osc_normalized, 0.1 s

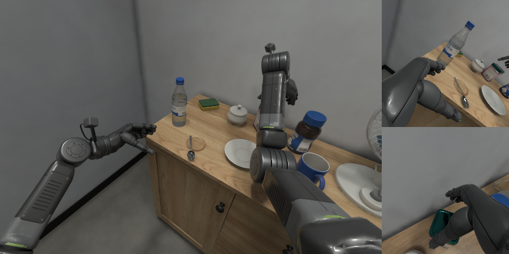R 538 -670 158, 42 -19 -89, -40 -92 1, 96, tips 15 -12 123, 21 106 124, 4 106 125, -13 107 122, -28 104 102. L 577 -157 86, -35 -87 -34, -93 38 0, 96, tips 15 12 123, 21 -106 124, 4 -106 125, -13 -107 122, -28 -104 102. Camera 140 -45 500, 67 -40 -63, -47 -88 6

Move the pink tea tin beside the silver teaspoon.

[-0.008, 0.005, -0.029, 0.009, 0.023, 0.004, -1.00, 0.000, 0.000, 0.000, 0.000, 0.000, 0.000, 0.000, 0.000, 0.000, 0.000, 0.000, 0.000, 0.000, 0.000, 0.000, 0.000, 0.000, 0.000, 0.000, 0.000, 0.000, -1.00, 0.000, 0.000, 0.000, 0.000, 0.000, 0.000, 0.000, 0.000, 0.000, 0.000, 0.000, 0.000, 0.000, 0.000, 0.000]
